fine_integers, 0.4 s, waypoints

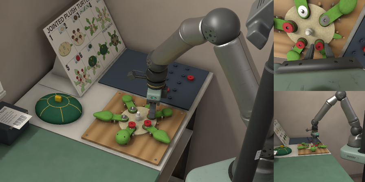R 428 184 36, 0 0 -100, 87 -49 0, 33. Base. Camera -707 787 1104, 72 -34 -61, -38 -92 6
42762,18435,3615,-27103,-15878,21,3277,0,0,0

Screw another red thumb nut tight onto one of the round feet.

42750,18446,3623,-17598,-26035,31,3277,0,-3,0
